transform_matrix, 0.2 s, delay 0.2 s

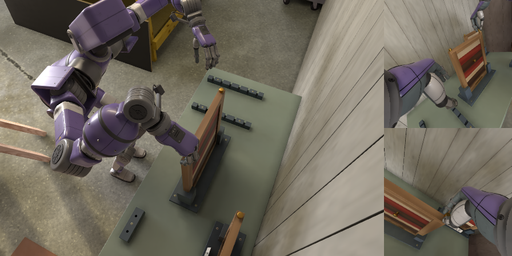R 577 -311 1116, 0 0 -100, 99 -11 0, 6, tips 15 37 124, 22 58 126, 3 58 125, -12 51 122. L 496 120 1043, 11 -37 -92, -79 53 -31, 58, tips 15 -10 124, 21 -84 126, 4 -84 126, -13 -84 122. Base. Camera 713 -639 1818, -17 50 -85, 95 32 0
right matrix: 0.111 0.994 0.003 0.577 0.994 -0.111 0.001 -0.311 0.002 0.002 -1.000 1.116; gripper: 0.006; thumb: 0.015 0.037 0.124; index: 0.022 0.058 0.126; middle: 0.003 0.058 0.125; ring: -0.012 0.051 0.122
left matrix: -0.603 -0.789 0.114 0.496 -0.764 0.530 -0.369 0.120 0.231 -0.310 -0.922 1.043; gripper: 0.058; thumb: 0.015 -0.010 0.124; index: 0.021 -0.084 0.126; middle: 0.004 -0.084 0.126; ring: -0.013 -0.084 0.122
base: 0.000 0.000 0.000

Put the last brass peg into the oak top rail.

right matrix: 0.111 0.994 0.000 0.578 0.994 -0.111 0.002 -0.311 0.002 0.000 -1.000 1.109; gripper: 0.000; thumb: 0.018 0.058 0.115; index: 0.020 0.042 0.120; middle: 0.004 0.050 0.122
left matrix: -0.603 -0.789 0.114 0.496 -0.764 0.530 -0.369 0.120 0.230 -0.309 -0.923 1.043; gripper: 0.059; index: 0.021 -0.083 0.126; middle: 0.004 -0.083 0.126; ring: -0.013 -0.085 0.122
